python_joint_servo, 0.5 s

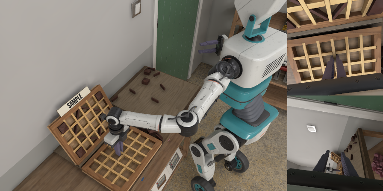R joints -5 46 -11 123 -61 35 -162, 420 -86 195, 42 91 0, 1 0 -100, 45. L joints 117 111 -119 74 -99 85 -16, 203 719 31, -1 0 -100, 31 -95 0, 9. Torso joints 329. Base. Camera -425 1073 1070, 57 -46 -68, -63 -78 0
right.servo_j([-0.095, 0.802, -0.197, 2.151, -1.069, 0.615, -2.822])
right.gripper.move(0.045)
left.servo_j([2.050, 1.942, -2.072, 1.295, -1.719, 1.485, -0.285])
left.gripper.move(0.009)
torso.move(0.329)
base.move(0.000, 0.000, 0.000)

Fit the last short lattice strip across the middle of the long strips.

right.servo_j([-0.093, 0.803, -0.198, 2.152, -1.071, 0.614, -2.820])
left.servo_j([2.044, 1.940, -2.086, 1.290, -1.713, 1.465, -0.286])
left.gripper.move(0.020)
